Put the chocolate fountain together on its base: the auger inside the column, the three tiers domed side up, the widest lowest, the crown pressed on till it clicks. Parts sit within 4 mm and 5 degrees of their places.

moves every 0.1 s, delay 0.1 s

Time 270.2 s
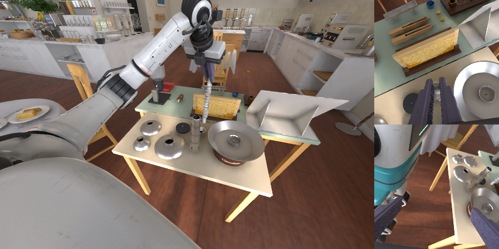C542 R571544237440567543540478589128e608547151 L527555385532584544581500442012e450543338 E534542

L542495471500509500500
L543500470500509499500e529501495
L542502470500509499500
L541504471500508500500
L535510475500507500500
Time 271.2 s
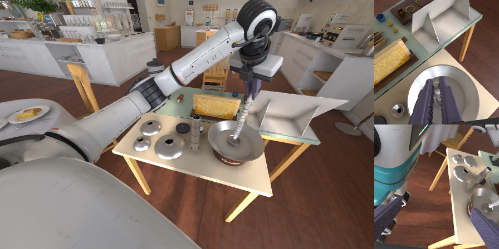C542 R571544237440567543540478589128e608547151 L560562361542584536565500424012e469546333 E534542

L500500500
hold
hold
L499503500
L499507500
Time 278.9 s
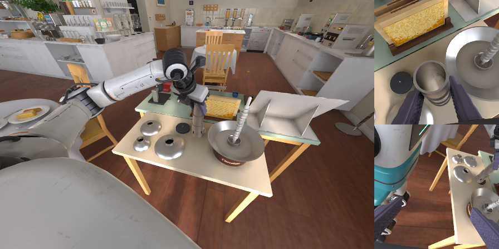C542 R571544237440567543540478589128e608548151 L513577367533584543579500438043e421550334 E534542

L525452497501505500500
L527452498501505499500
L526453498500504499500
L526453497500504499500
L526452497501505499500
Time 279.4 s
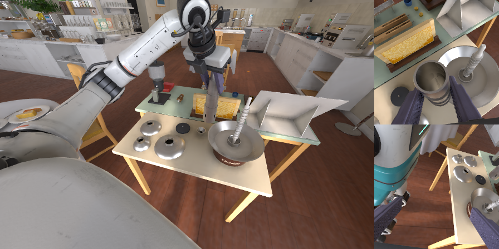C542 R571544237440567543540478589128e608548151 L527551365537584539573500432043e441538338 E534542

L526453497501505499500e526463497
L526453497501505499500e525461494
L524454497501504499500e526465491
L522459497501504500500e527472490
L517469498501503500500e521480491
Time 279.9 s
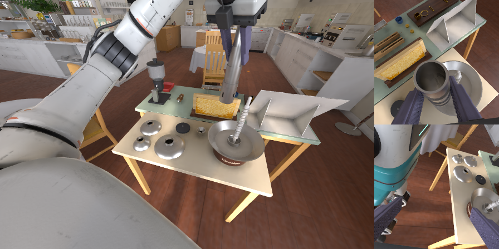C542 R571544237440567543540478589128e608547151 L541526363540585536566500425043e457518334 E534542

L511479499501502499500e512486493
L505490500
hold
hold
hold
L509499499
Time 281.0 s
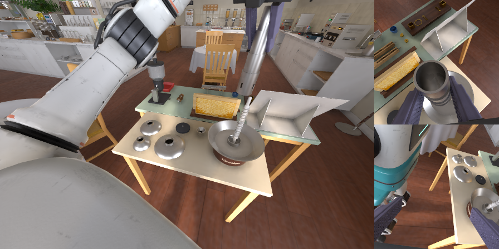C542 R571543237440567543540478589128e608547151 L556521362541584535565500424043e472511327 E534542

L511504499
L507510499
L503517499
L501522500
L500526500
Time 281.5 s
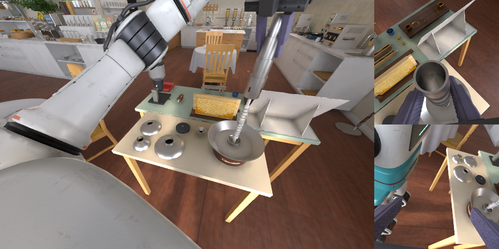C542 R571543237440567543540478589128e608547151 L561527361541584536565500424043e472515329 E534542

L499529500
L499531499
L499533499
L500538499
L500543500
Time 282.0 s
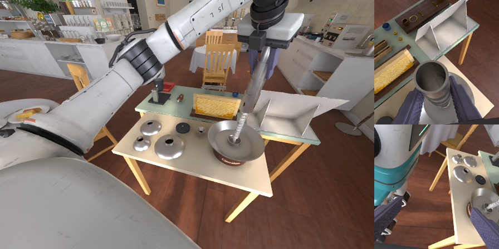C542 R571543237440567543540478589128e608547151 L561545361541584536565500424043e467527333 E534542

L500545500
L499545499
L499545499
L500545499
L500543500
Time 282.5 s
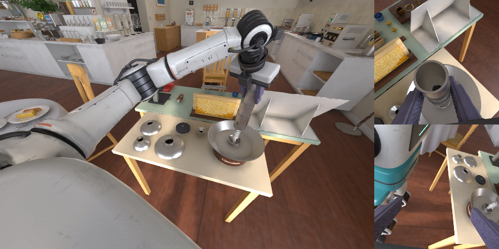C542 R571543237440567543540478589128e608547151 L561570361541584536565500424043e462541336 E534542

L500539500
L499530499
L499521499
L499515500
L500514500
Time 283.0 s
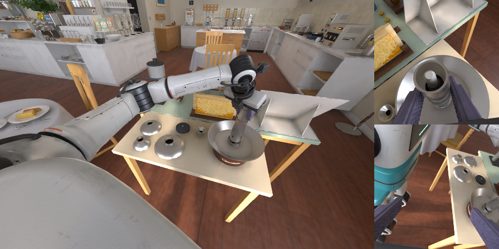C542 R571543237440567543540478589128e608547151 L561588361541584536565500424043e460549336 E534542

L500512500
L500511500
L500506499
hold
hold
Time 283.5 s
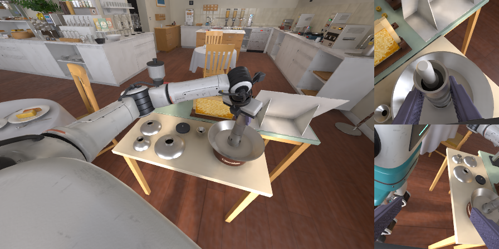C542 R571543237440567543540478589128e608547151 L561593362541584536565500424043e459552335 E534542

hold
L500499500500500500500
hold
hold
hold
L500500500500500500513
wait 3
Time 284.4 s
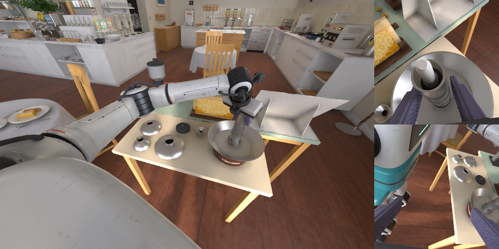C542 R571543237440567543540478589128e608547151 L561593362541584536565500424056e459552335 E534542

L497499497500500500532
L490497491
L480494485
L469492479
L460495479499498500500
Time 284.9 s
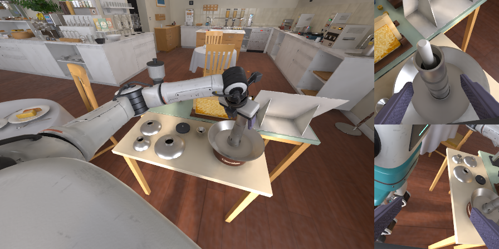C542 R571543237440567543540478589128e608547151 L553591355542583536565500424088e451552337 E534542

L453505488499494501500
L449515497499490501500
L450521504499489501500
L451524508499489501500
L451525509500489500500
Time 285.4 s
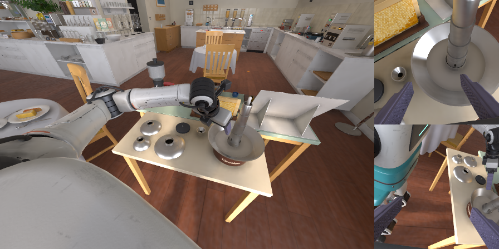C542 R571543237440567543540478589128e608547151 L526598354535584542577500436088e429555335 E534542

L451525508500489500500
L451525508500489501500
L451525508499489501500
L452524508499489500500e463494483
L451524508500489500500e466491482
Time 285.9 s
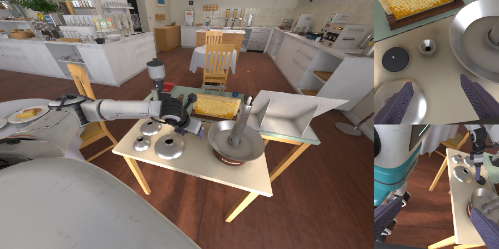C542 R571543237440567543540478589128e608547151 L499612359526584548589499454088e406556327 E534542

L451524507500489501500
L452524507500489501500
L455523507500490500500
L461520506500491500500
L471514505500493500500
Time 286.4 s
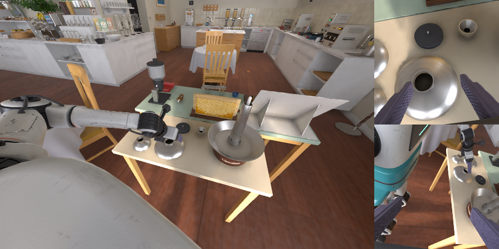C542 R571544237440567543540478589128e608547151 L474625363515584553596500472088e391550317 E534542

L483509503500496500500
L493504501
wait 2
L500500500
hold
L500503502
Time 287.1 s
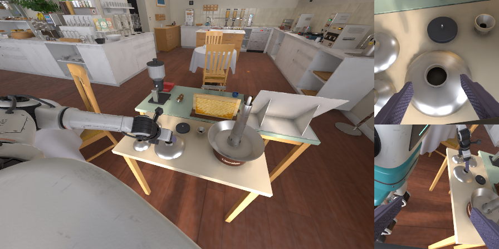C542 R571544237440567543540478589128e608547151 L469627364514584553597500476088e389549315 E534542

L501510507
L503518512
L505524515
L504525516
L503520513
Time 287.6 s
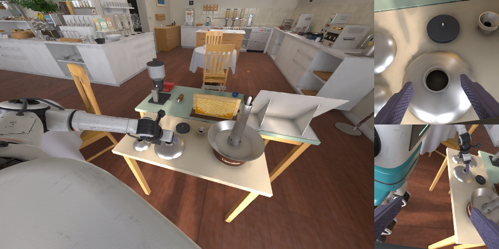C542 R571544237440567543540478589128e608547151 L471636370513584553597500476088e393555318 E534542

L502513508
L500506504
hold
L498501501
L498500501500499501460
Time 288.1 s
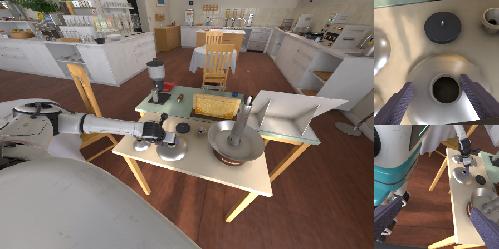C542 R571544237440567543540478589128e608547151 L472641372514584553597499475089e394557319 E534542

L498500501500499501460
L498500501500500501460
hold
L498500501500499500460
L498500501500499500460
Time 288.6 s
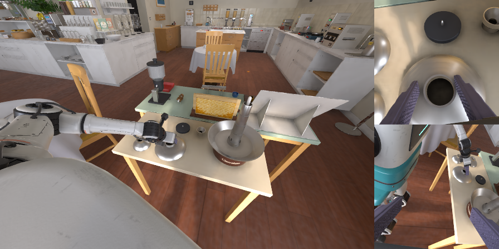C542 R571544237440567543540478589128e608547151 L472641372514584553597500475057e395557319 E534542

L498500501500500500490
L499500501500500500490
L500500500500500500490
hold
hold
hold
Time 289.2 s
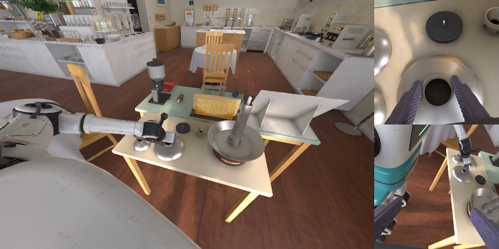C542 R571544237440567543540478589128e608547151 L471641373513584553597500476057e395557319 E534542

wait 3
L501490500
L502479500500502500500
L505466500500504500500
L510458499500505500500
L517454498500506500500
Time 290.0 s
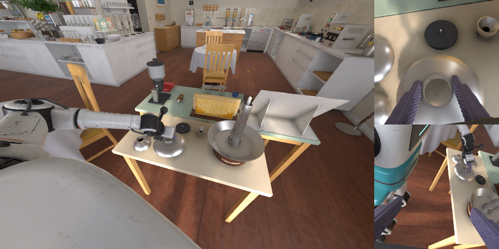C542 R571543237440567543540478589128e608547151 L473627372516584552596500471057e393552318 E534542

L524455497501506500500e507491508
L527456497501506500500
L528457497500506500500
L528457497500506500500
L528457497500506500500
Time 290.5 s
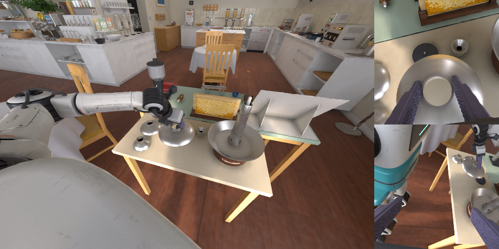C542 R571543237440567543540478589128e608547151 L488603370521584550592500460057e399549324 E534542

L528457497500507499500
L528457497500507499500
L528457496501506500500
L528457497501506500500
L528457497500506500500e529486514
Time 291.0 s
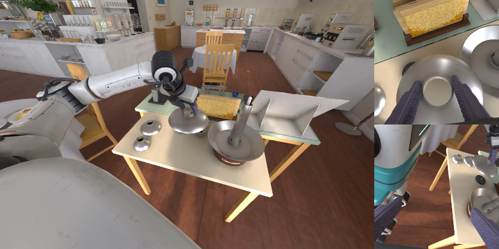C542 R571543237440567543540478589128e608547151 L503579368528584547586500449057e413546332 E534542

L528457496500506499500e530484512
L528457496501506499500e529483510
L528457497501506500500
L530459496500506500500
L533462496500507499500
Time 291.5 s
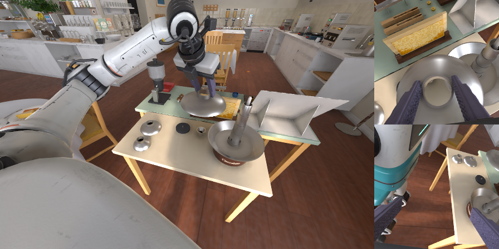C542 R571544237440567543540478589128e608547151 L519556366533584543579500439057e431536337 E534542

L539469495501507499500
L544478494501507500500
L549488494501507500500
L551496494501506499500
L549503494500506499500
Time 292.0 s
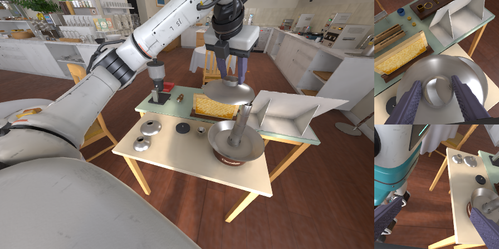C542 R571544237440567543540478589128e608547151 L544546363538584538570501429057e454528337 E534542

L546506494500506499500
L534515495501504499500
L520525497501502499500
L508531499
L501532500
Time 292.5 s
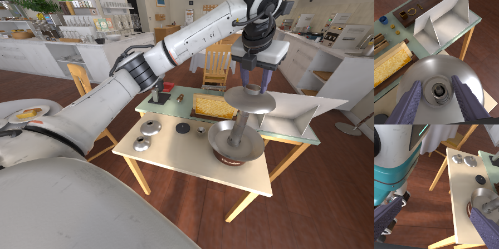C542 R571544237440567543540478589128e608547151 L560556360541584536566500425057e464532335 E534542

L499526500
L500518500
L500509500
hold
hold
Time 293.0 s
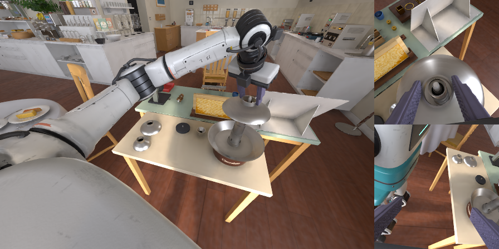C542 R571544237440567543540478589128e608547151 L560565360541584536566500424057e462537336 E534542

hold
hold
L502499502
L505501505
L504507504
L502515502
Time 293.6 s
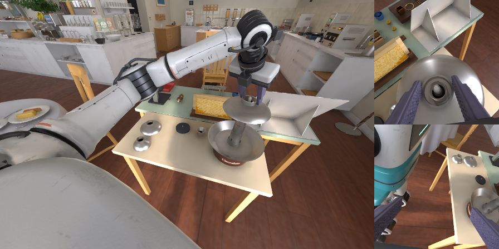C542 R571544237440567543540478589128e608547151 L561567362541584536566500424057e463537336 E534542

L501527501
L500538500
L500542500
L500540499
L499531500
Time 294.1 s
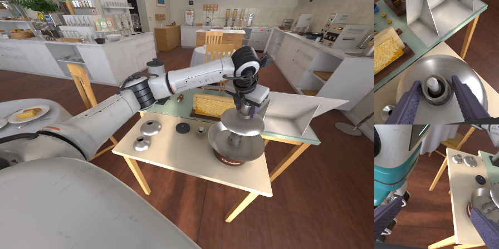C542 R571544237440567543540478589128e608547151 L562586362541584536566500425057e461547336 E534542

L499520500
L500509499
hold
L500500500
hold
hold
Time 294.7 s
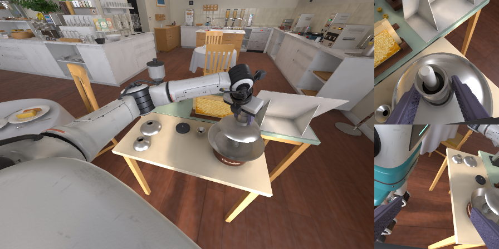C542 R571544237440567543540478589128e608547151 L561592362541584536566500425057e460550335 E534542

hold
L500502500
L500505500
L500508500
L500509500
L500514500
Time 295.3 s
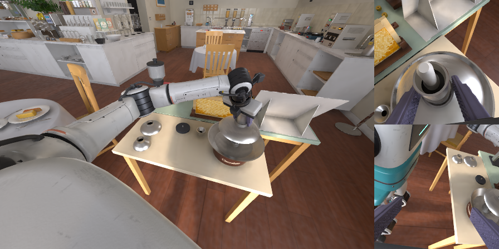C542 R571544237440567543540478589128e608547151 L561595362541584536566500425057e460552335 E534542

L500519500
L499522500
L499520499
L500516499500501500500
L500510500
